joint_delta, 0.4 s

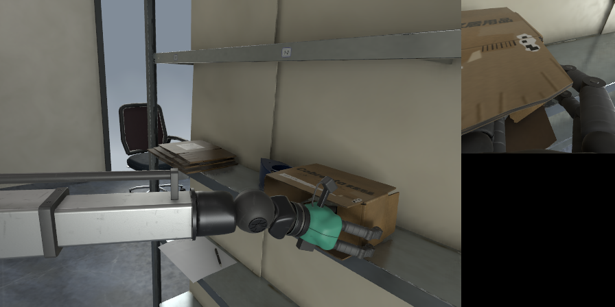R joints 70 137 174 16 -17 73, 413 -959 952, 40 -87 -29, -91 -41 0, 24, tips 18 -20 146, 18 20 146, -18 20 146, -18 -20 146. Torso joints 692. Camera -156 -768 1242, 96 13 -25, 15 -99 4

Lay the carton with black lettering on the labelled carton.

R526506506772441200476t500515495i500479493m500479493r500521493
